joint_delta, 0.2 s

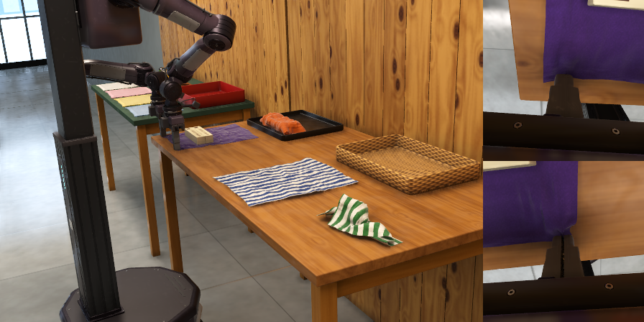R joints 60 10 -120 98 -58 -34 2, 238 -15 13, 0 -1 -100, -10 -99 0, 1. L joints -27 18 -10 110 -46 -75 -123, 258 178 19, 0 0 -100, -11 -99 0, 0. Torso joints 880. Base. Camera -461 -1933 588, 43 85 -30, 88 -46 -6

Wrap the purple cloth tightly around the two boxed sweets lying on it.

R499500499497503501498501 L504491503499495493499530 B500500500
